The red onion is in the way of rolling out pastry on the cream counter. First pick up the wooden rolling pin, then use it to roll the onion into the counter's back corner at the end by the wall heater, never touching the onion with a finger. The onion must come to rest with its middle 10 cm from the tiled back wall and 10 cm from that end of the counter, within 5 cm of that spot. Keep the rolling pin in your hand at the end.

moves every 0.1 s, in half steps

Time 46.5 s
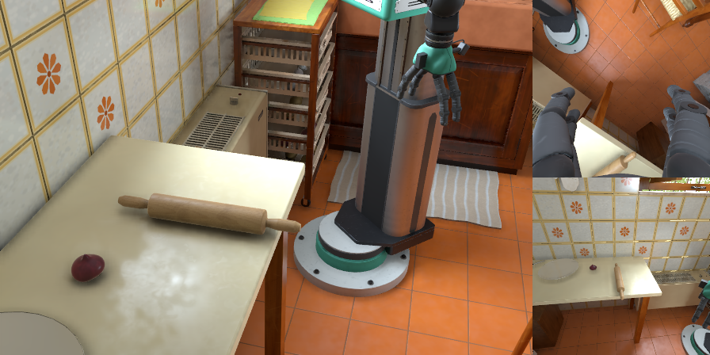C534 R595657558500600500549500413126t518426647i518574647m482574647r482426647e593595583

Rt500501500i500499500m500499500r500501500
R496500499500504500500t500509500i500491500m500491500r500509500
R487500497501510502500t500512500i500488500m500488500r500512500
R473500491500520506500t500511500i500489500m500489500r500511500
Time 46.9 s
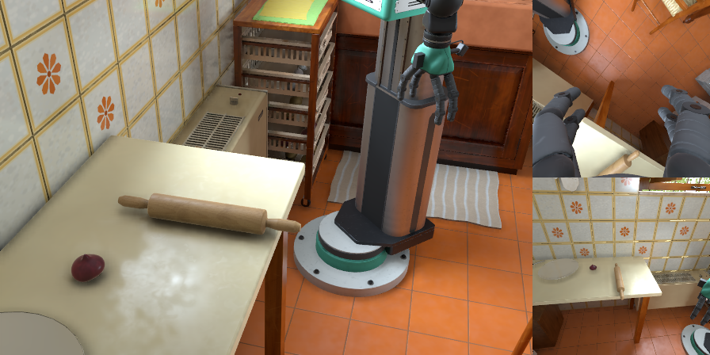C534 R593657558499600500544501410111t518436647i518563647m482563647r482437647e592595583

R459500486498532509500t500508499i500490499m500490499r500510499
R441500480497544511500t500506500i500496500m500496500r500504500
R425498476497558513500t500505500i500496500m500496500r500504500
R412498473493566514500t500500501
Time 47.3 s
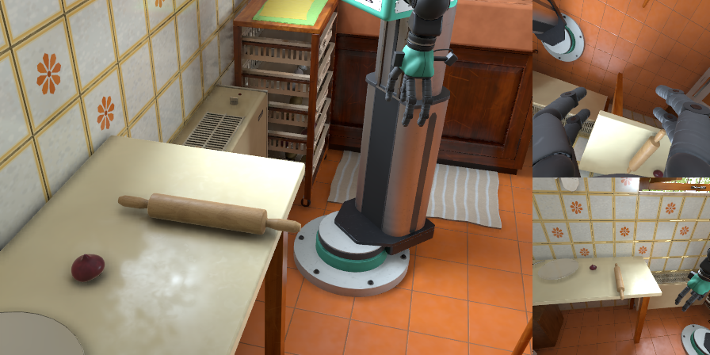C534 R578657553490600500508501400097t518444647i518557647m482557647r482443647e585595579

R406496471490572517500t500504501i500483500m500483500r500517500
R403494470488574518500t500500499i500497500m500497500r500503500
R403494468488574518500t500503500i500496500m500496500r500504500
R403494470486572516500t500501499i500506499m500506499r500494499
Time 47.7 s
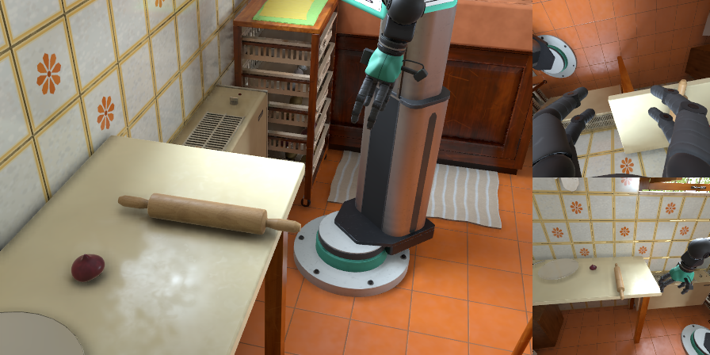C534 R556655547478598501454491412088t518445647i518550647m482550647r482450647e573595572

R403492470481572515500
R403492470479572516500
R403490470477572516500
R403490470475572515500
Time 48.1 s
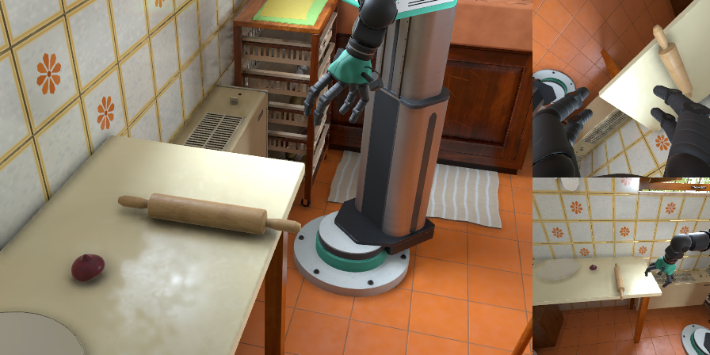C534 R535654540467595501417472451091t518447646i518553646m482553646r482447646e560595565

R403490470474570513500
R403490470473570513500
R403490470471570514500
R403490470470568512500
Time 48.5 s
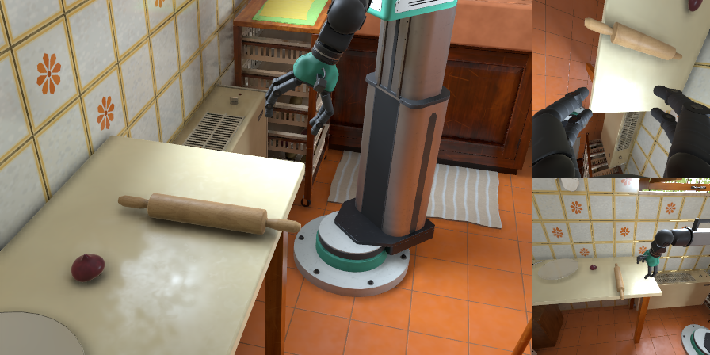C534 R513651534459591501409459506091t518447646i518554646m482554646r482446646e546595559

R403490470468568513500
R401490470466568513500
R401490470466566511500
R401490468463564510500
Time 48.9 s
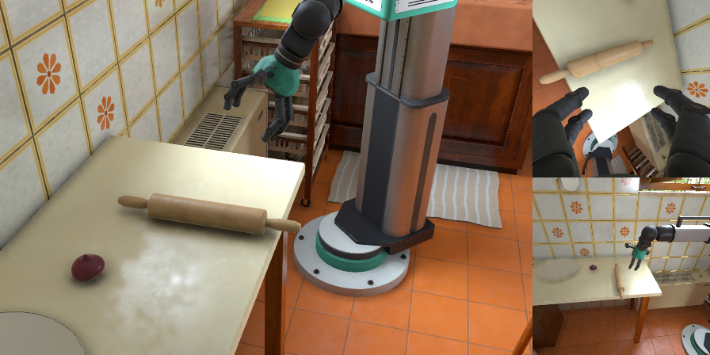C534 R491649527452588501430461559091t518447646i518554646m482554646r482446646e530595551

R403492468463566510500
R403492470463566508500
R403492470461564508500
R404492472461562508500
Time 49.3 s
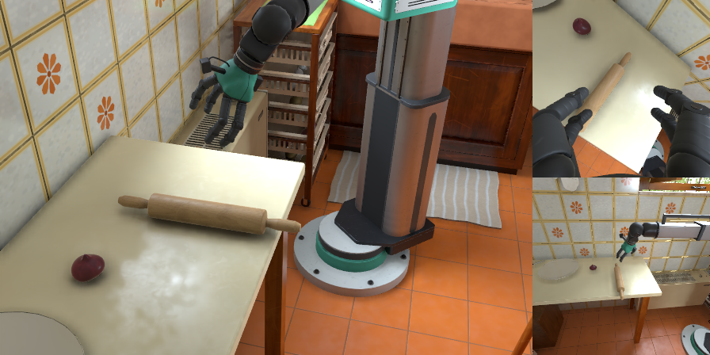C534 R469648521447585501471480594091t518447646i518554646m482554646r482446646e513595544

R410494472462558506500
R421496475468550504500
R437496479474542503500
R453498486480530503500
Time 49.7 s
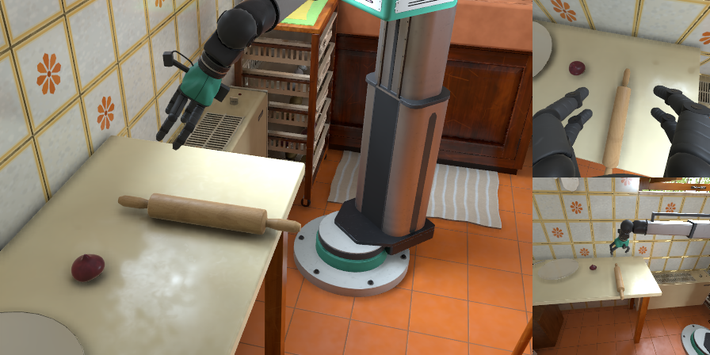C534 R452647516445584502507502600091t518447646i518554646m482554646r482446646e498595538

R471498491486518502500
R487498497492510502500
R496500499498504501500
hold
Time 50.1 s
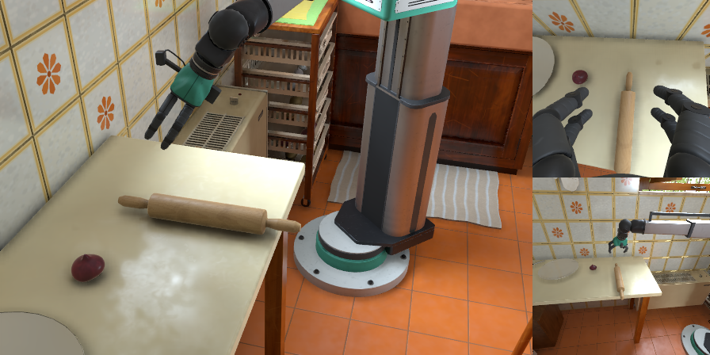C534 R450647515445584501513507599091t518447646i518554646m482554646r482446646e494595537

hold
hold
R500504500
R500514500e501514502
R500528500e501528502
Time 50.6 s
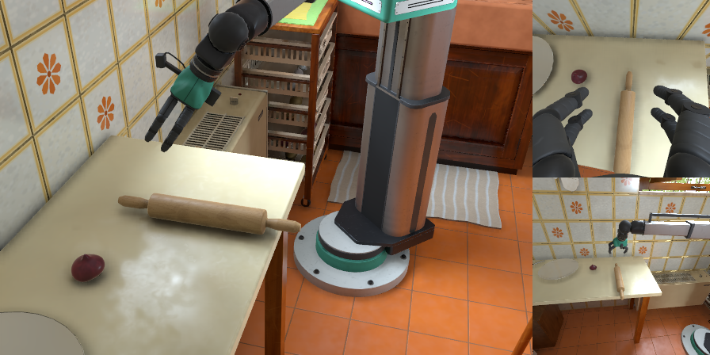C534 R450649515445584501513507599091t518447646i518554646m482554646r482446646e494597537

R500540500e498538501
R500552500e496544501
R500558500e492544500
R500556500e494544502
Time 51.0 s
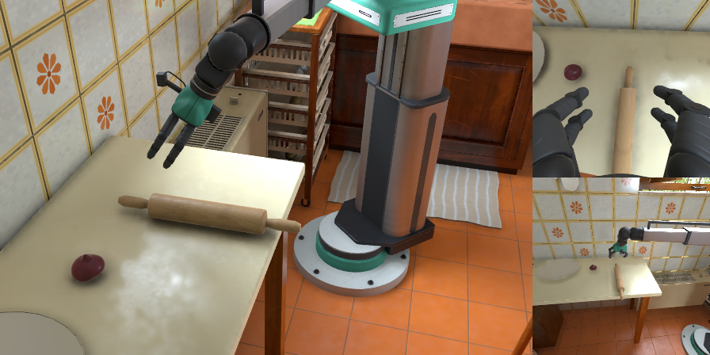C534 R450659515447585501513507599091t518447646i518554646m482554646r482446646e494606537

R500554500e498544501
R500550500e500544500
R500550500e500544500
R500552500e500544500
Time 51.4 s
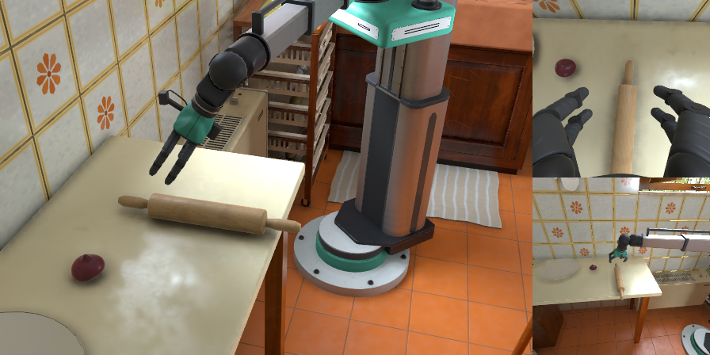C534 R450669515446584501513507599091t518447646i518554646m482554646r482446646e494616537

R500552500e498544501
R500552500e498544501
R500548500e500544500
R500540500e506544500
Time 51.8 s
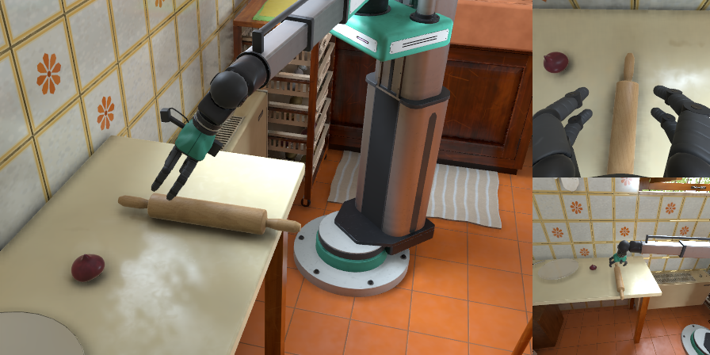C534 R450679515446584501513507599091t518447646i518554646m482554646r482446646e494626537

R500528500e506532500
hold
hold
hold
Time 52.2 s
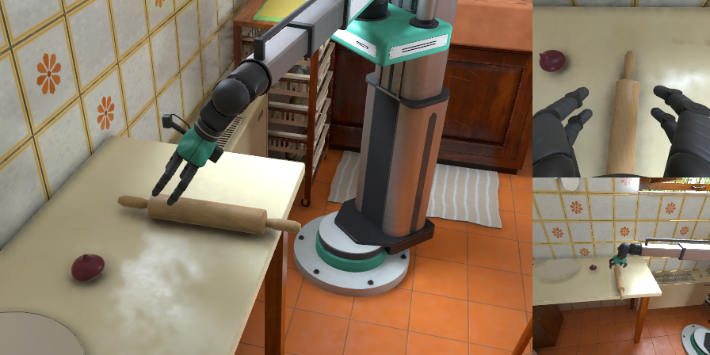C534 R450681515445583501513507599091t518447646i518554646m482554646r482446646e494630537

hold
hold
R500506500
R500520500e500520500
R500536500e500534500
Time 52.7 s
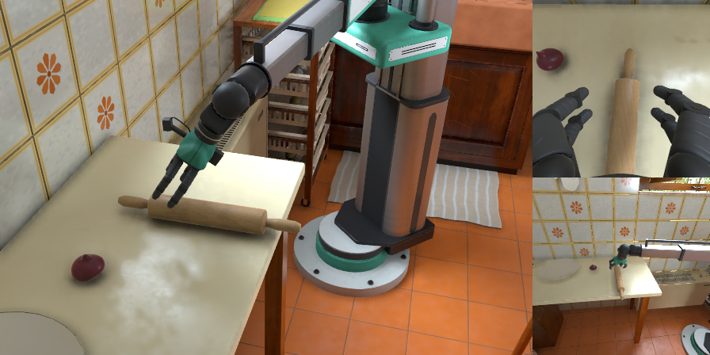C534 R450684515445583501513507599091t518447646i518554646m482554646r482446646e494632537

R500548500e498542501
R500554500e494544502
R500556500e494544500
R500550500e498544501
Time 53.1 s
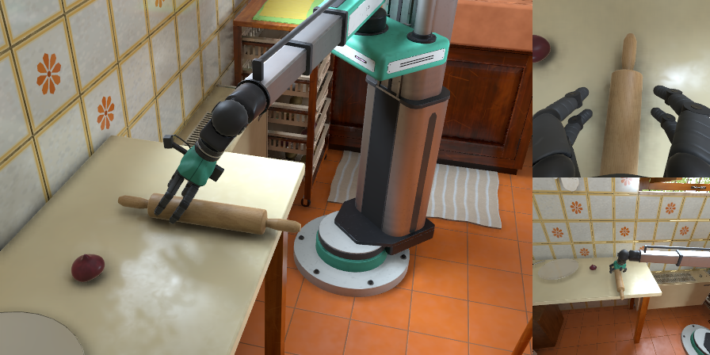C534 R450695515446584501513507599091t518447646i518554646m482554646r482446646e494642537

R500538500e506544500
R502522499e506524500
hold
hold
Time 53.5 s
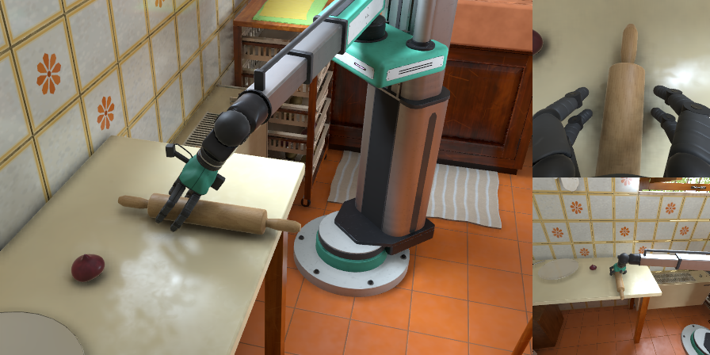C534 R450699515445583501513507599091t518447646i518554646m482554646r482446646e494647537

R500498500
hold
Rt500506500i500496500m500496500r500504500
R504500501t500514500i500488500m500488500r500512500
R510500499t500514500i500487500m500487500r500513500
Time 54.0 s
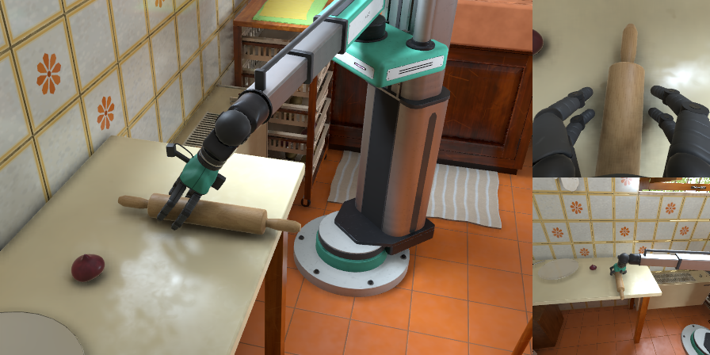C534 R450699515445583501513507599075t518456646i518547646m482547646r482453646e495647537

R515500500t500508500i500487500m500487500r500513500
R515500500i500488500m500488500r500512500
R510500499t500501500i500488500m500488500r500512500
Rt500508500i500488500m500488500r500512500
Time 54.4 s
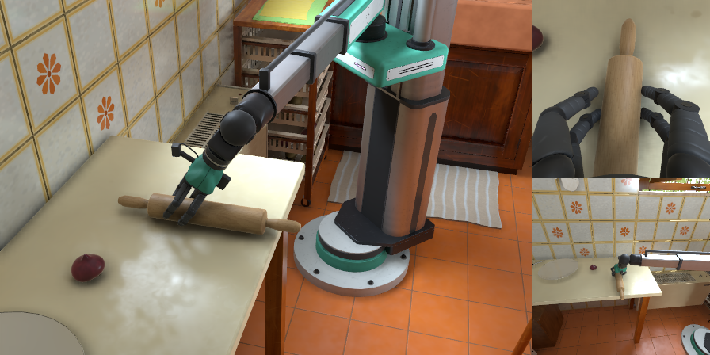C534 R453699515445583501513507599058t518461646i518535646m482533646r482466646e497647537

Rt500512500i500501500m500488500r500499500
Rt500512500m500501500r500499500
Ri500495499m500496499r500505499
Rt500513496i500475494m500476493r500526494
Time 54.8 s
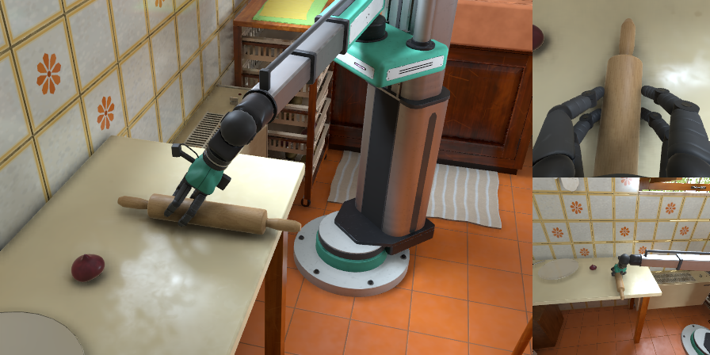C534 R453699515445583501513507599049t519470647i518535646m482532647r482466647e497647537

Rt500524491i500458485m500458482r500541485
Rt500531486i500452478m500451475r500547478
Rm500453476
Ri500454479r500546479
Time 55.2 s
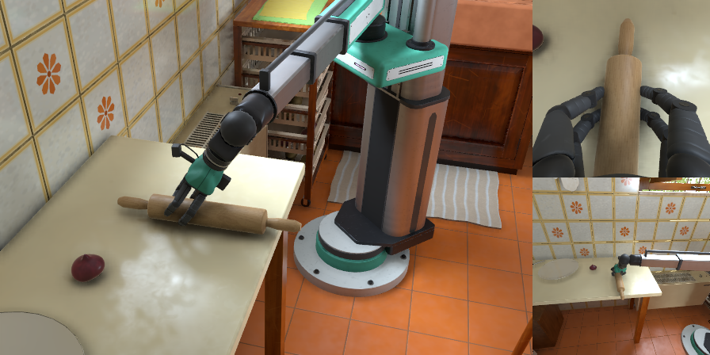C534 R453699515445583502513507599045t519471646i518532646m482529646r482468646e497647537

hold
hold
R502496501
R502486501e501486502
R500470500e499470502
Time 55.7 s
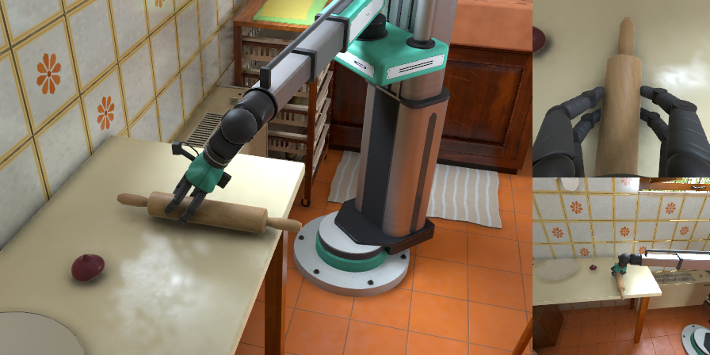C534 R453696515444583502513507599045t519471646i518532646m482529647r482468646e498646537

R500456500e501460502
R502444501e505456503
R502442501e507456502
R502448499e501456502
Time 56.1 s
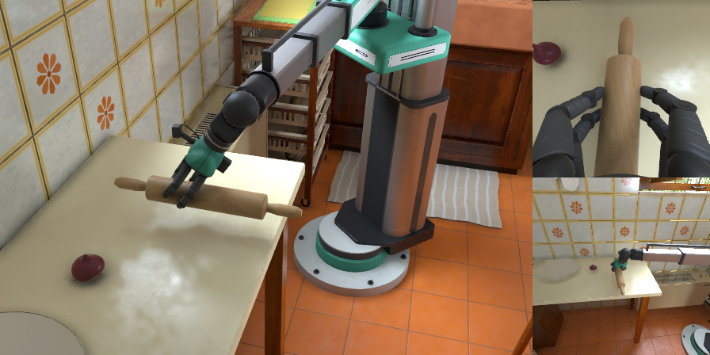C534 R453685515442582502513507599045t519471646i518532646m482529647r482468646e499636537

R500458500500500492500e494456502
R501472502e492468502
Re492488502
hold
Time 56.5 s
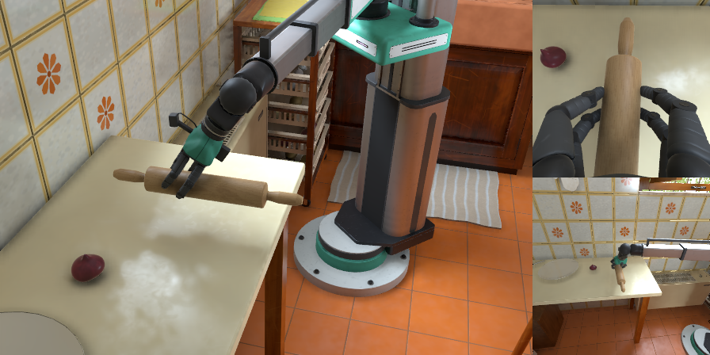C534 R453681515445583502513506599045t519471646i518532646m482529647r482468646e498629537

hold
hold
hold
R499502490497498497500
R494502479495498497500
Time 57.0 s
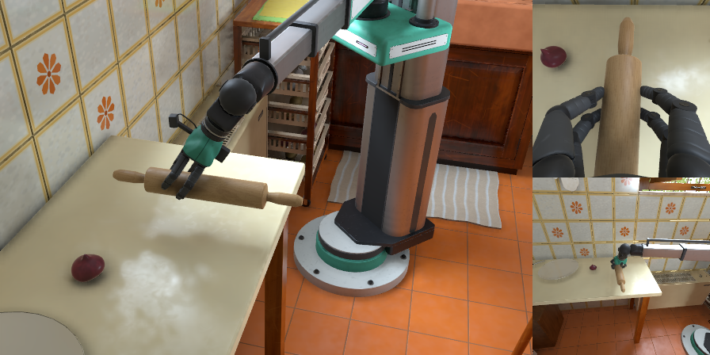C534 R453681514445583501512507599045t519471646i518532646m482529647r482468646e497629537

R489502459493498498500
R484500440491496498500
R480500423489494497500
R477500413489494497500
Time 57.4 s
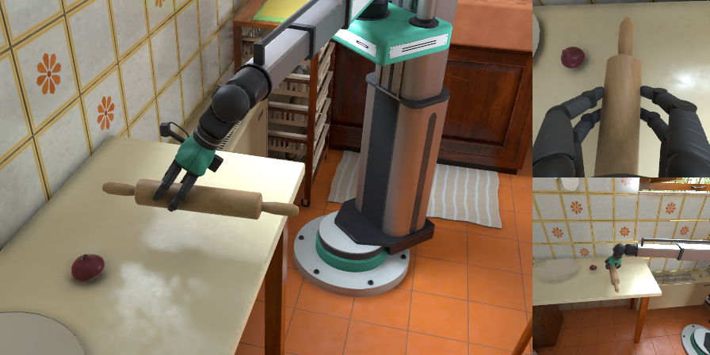C534 R449681502445583494509513599045t519471646i518532646m482529647r482468646e493629528

R476500407487492497500
R477500407485492498500
R476498409485494498500
R476496409487494497500
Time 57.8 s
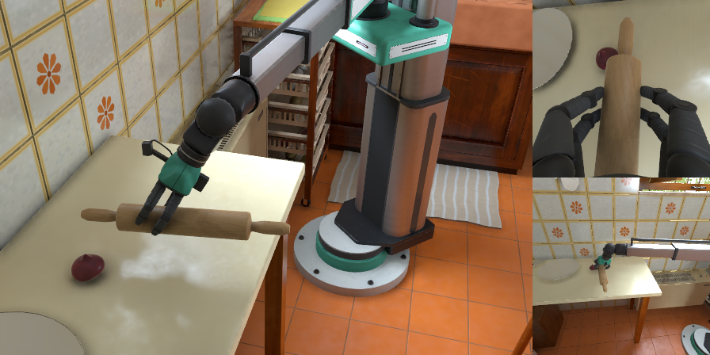C534 R443680481446583483504523597045t519471645i518533646m482529647r482468646e487629514

R476496409487492497500
R476496409487492497500t499529489
R477496421487494499500
R483496434489494499500
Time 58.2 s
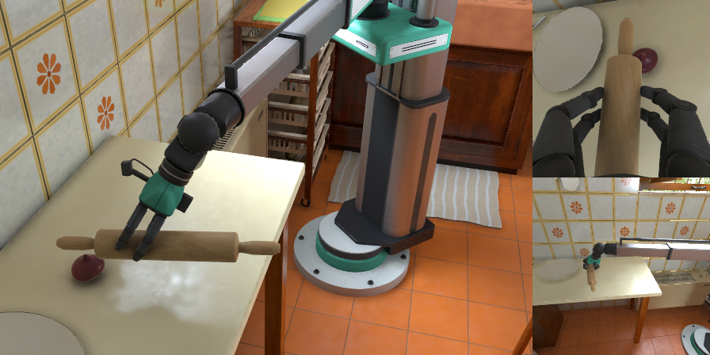C534 R438679461447581473500531595045t518471646i518532646m482529647r482468646e481629500

R488496456493496498500
R493496473495498497500
R497498488
hold
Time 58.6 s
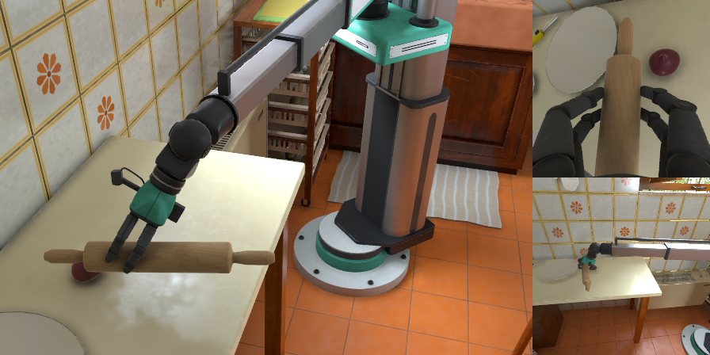C534 R436679454448580470498534594045t518471646i518532646m482530647r482468646e478629495

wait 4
R502502501
hold
hold
hold
R501506502e502510501
